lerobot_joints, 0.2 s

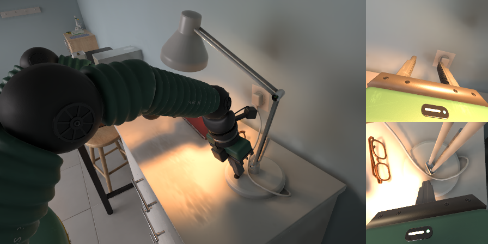R joints -9 42 5 78 -11 42 19, 652 -87 41, 31 0 -95, 0 -100 0, 0. L joints 24 53 39 93 -2 -40 -29, 799 139 160, 98 -13 -12, -13 -99 0, 61. Torso joints 526. Base. Camera 289 -412 508, 45 73 -52, 80 -58 -12
{"right_j1.pos": -8.8, "right_j2.pos": 41.6, "right_j3.pos": 5.2, "right_j4.pos": 78.4, "right_j5.pos": -10.7, "right_j6.pos": 42.4, "right_j7.pos": 18.8, "right_grip.pos": 0, "left_j1.pos": 24.0, "left_j2.pos": 52.6, "left_j3.pos": 39.0, "left_j4.pos": 92.7, "left_j5.pos": -1.9, "left_j6.pos": -39.9, "left_j7.pos": -28.9, "left_grip.pos": 55, "t1.pos": 525.6, "forward.pos": 0.0, "left.pos": 0.0, "turn_left.pos": 0.0}

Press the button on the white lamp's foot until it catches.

{"right_j1.pos": -8.7, "right_j2.pos": 40.2, "right_j3.pos": 5.4, "right_j4.pos": 77.4, "right_j5.pos": -10.4, "right_j6.pos": 44.6, "right_j7.pos": 18.3, "right_grip.pos": 0, "left_j1.pos": 24.0, "left_j2.pos": 52.4, "left_j3.pos": 39.0, "left_j4.pos": 92.8, "left_j5.pos": -1.8, "left_j6.pos": -39.9, "left_j7.pos": -28.9, "left_grip.pos": 55, "t1.pos": 525.7, "forward.pos": 0.3, "left.pos": 0.0, "turn_left.pos": 0.0}
